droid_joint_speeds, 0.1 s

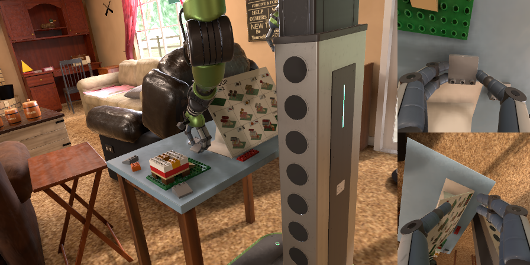R joints 56 -10 131 43 -111 114, 301 -419 342, 0 0 -100, -86 -50 0, 42, tips 0 -30 145, 12 30 146, -12 29 147. L joints -34 -21 87 -42 -33 -113, 330 96 42, 8 -7 -99, 100 3 7, 41, tips 0 28 144, 12 -31 147, -12 -30 146. Torso joints 796. Base. Camera -513 735 462, 75 -58 -33, -64 -76 -13

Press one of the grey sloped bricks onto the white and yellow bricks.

[0.00, 0.00, 0.00, 0.00, 0.00, 0.00, 0.66, 0.000, 0.000, 0.000, 0.000, 0.000, 0.000, 0.000, 0.000, 0.000, -0.24, -0.12, 0.19, -0.54, -0.45, 0.94, 0.79, 0.000, 0.000, 0.000, 0.000, 0.000, 0.000, 0.000, 0.000, 0.000, 0.000, 0.000, 0.000, 0.00]
